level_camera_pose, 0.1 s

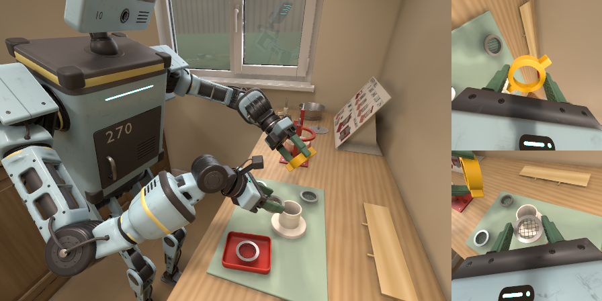R 116 413 455, 78 59 21, 26 1 -97, 59. L 219 369 592, 56 57 -61, 24 -81 -54, 68. Base. Camera 537, -1 49 87, 100 3 0
R529603364578559521526501403059 L555592398556557439524419446068 B500500500

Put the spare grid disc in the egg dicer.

R535604365576562520526501403044 L555592398556557439524419446059
